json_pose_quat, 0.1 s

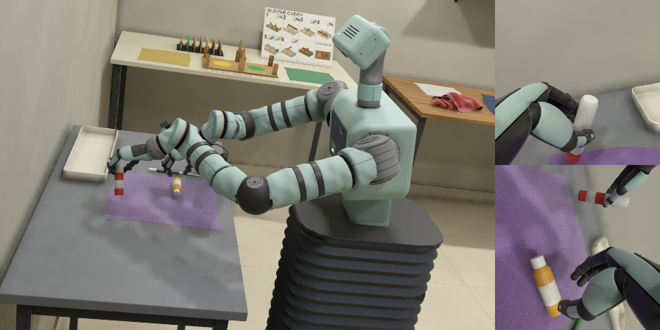R 532 -73 58, 5 -37 -93, 97 23 -4, 32, tips 12 17 104, 18 61 105, 3 61 105. L 690 43 99, 34 -38 -86, -89 -44 -16, 17, tips 13 -25 104, 18 -54 105, 4 -55 105. Base. Camera 583 1605 811, -13 -91 -38, -98 8 16
{"right": {"position": [0.532, -0.073, 0.058], "rotation": [0.136, 0.606, 0.772, -0.134], "gripper": 0.032, "thumb": [0.012, 0.017, 0.104], "index": [0.018, 0.061, 0.105], "middle": [0.003, 0.061, 0.105]}, "left": {"position": [0.690, 0.043, 0.099], "rotation": [0.070, 0.807, -0.527, 0.256], "gripper": 0.017, "thumb": [0.013, -0.025, 0.104], "index": [0.018, -0.054, 0.105], "middle": [0.004, -0.055, 0.105]}, "base": [0.000, 0.000, 0.000]}

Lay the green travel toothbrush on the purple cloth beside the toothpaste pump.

{"right": {"position": [0.534, -0.086, 0.062], "rotation": [0.120, 0.546, 0.820, -0.122], "gripper": 0.031, "middle": [0.004, 0.061, 0.105]}, "left": {"position": [0.666, 0.039, 0.095], "rotation": [0.035, 0.804, -0.562, 0.190], "gripper": 0.002, "thumb": [0.015, -0.038, 0.100], "index": [0.018, -0.046, 0.103], "middle": [0.004, -0.050, 0.103]}}
